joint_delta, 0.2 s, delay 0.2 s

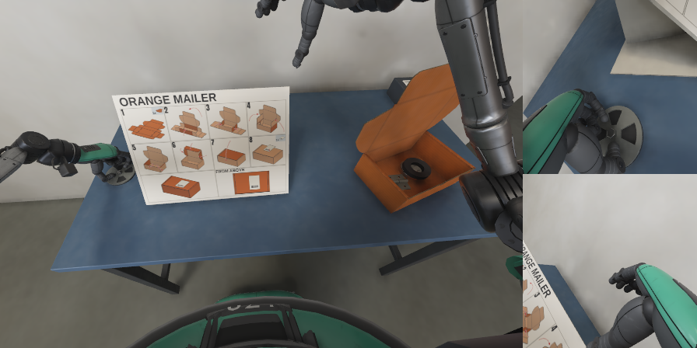R joints 52 37 -24 122 54 -71 16, 513 -77 401, 41 30 -86, 69 52 51, 92, tips 15 -7 124, 21 100 126, 4 100 125, -13 101 122, -28 99 105. L joints 42 54 -45 59 98 -52 -58, 545 411 5, 0 0 -100, -76 65 0, 19, tips 17 -23 106, 17 -71 107, 6 -44 74, -10 -40 66, -21 -39 60. Torso joints 304. Base. Head -5 50. Camera 105 -7 550, 59 -6 -81, -9 -100 1

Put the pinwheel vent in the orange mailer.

R501498498498499500500501i500500499m500500500r500501500l500502499 L500487501479501503485499t499497500i500502500m500500500r500500500l500500499 B500500500 E501500
